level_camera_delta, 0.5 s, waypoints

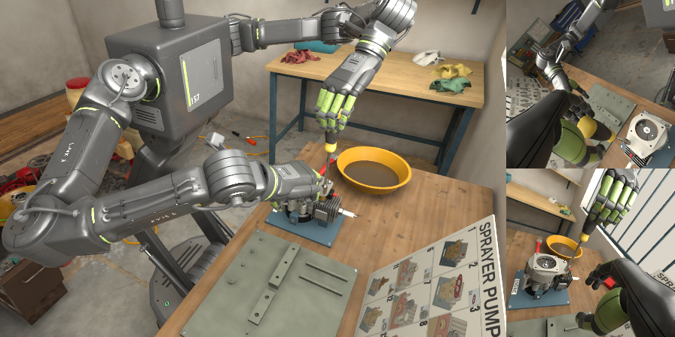R 72 433 479, 16 94 30, 84 -29 45, 46, tips 15 16 124, 24 78 125, 7 77 125, -10 41 66, -21 39 60. L 166 327 607, 0 100 -1, 80 0 61, 47, tips 14 -16 125, 21 -77 125, 4 -78 125, -12 -78 122, -28 -80 110. Base. Camera 1476, -1 60 80, 100 2 0

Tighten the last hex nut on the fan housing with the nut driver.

R499500499500500500499t500499500m500501500r500500500l500500500 L498500498502389500501t500500500i501499500m500500500r500500500l500500500 B500500500
